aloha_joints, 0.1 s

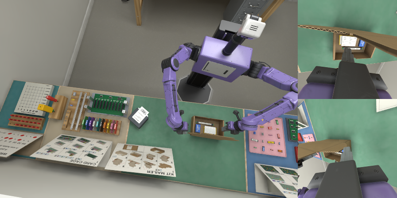R joints 126 21 41 66 5 -73 22, 636 -98 174, 9 53 -85, 25 -83 -49, 0. L joints 140 39 43 102 -31 -69 68, 528 156 153, 15 -25 -96, 13 -96 27, 0. Torso joints 640. Base. Camera 795 -285 1243, -27 -11 -96, -33 94 -2
[2.440, 0.681, 0.759, 1.786, -0.540, -1.204, 1.189, 0.00, 2.194, 0.359, 0.719, 1.144, 0.093, -1.273, 0.377, 0.00, 0.640, 0.000, 0.000, 0.000]

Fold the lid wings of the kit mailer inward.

[2.501, 0.972, 0.718, 1.835, -0.576, -1.229, 1.018, 0.00, 2.195, 0.358, 0.719, 1.143, 0.093, -1.275, 0.379, 0.00, 0.639, 0.000, 0.000, 0.000]
